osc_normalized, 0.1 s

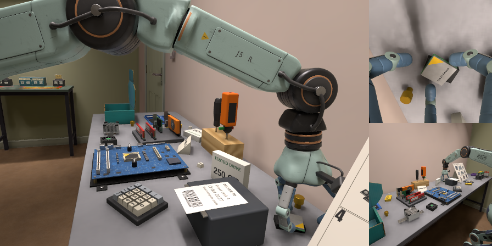R 641 -246 22, 9 -8 -99, -76 64 -12, 58, tips 0 -37 139, 32 19 138, -32 19 138. Base. Camera 293 -525 303, 33 91 -25, 94 -33 4

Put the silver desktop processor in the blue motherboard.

[0.005, -0.001, -0.016, 0.000, 0.000, 0.000, 0.18, 0.000, 0.000, 0.000, 0.000, 0.000, 0.000, 0.000, 0.000, 0.000, 0.000, 0.000, 0.000]
